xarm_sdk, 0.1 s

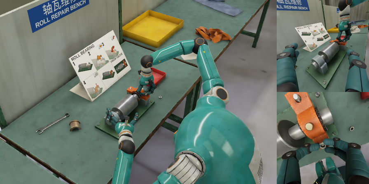R 445 -316 97, 0 -1 -100, -56 -83 0, 8, tips 0 -15 129, 12 9 131, -12 12 131. L 458 -25 195, 50 -87 -7, -85 -47 -23, 126, tips 0 75 145, 12 -74 147, -12 -74 147. Base. Camera -19 957 1258, 28 -71 -65, -92 -39 2
right.set_servo_cartesian([445.4, -316.3, 97.5, 179.8, -0.3, -34.3])
right.set_gripper_position(57)
right.move_thumb(0.0, -15.3, 129.0)
right.move_index(11.5, 8.8, 131.0)
right.move_middle(-11.5, 11.7, 131.0)
left.set_servo_cartesian([458.2, -24.8, 194.5, -106.7, -75.9, -134.0])
left.set_gripper_position(850)
left.move_thumb(0.0, 75.2, 145.4)
left.move_index(11.5, -74.1, 146.5)
left.move_middle(-11.5, -74.1, 146.5)
base.move(0.0, 0.0, 0.0)

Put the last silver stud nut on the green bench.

right.set_servo_cartesian([445.4, -316.3, 97.6, 179.8, -0.3, -11.5])
right.set_gripper_position(0)
right.move_thumb(0.0, -12.7, 128.2)
right.move_index(11.5, 6.6, 129.7)
right.move_middle(-11.5, 8.8, 129.6)
left.set_servo_cartesian([458.1, -24.6, 194.6, -106.6, -75.9, -134.0])
base.move(-0.1, 0.0, 0.0)
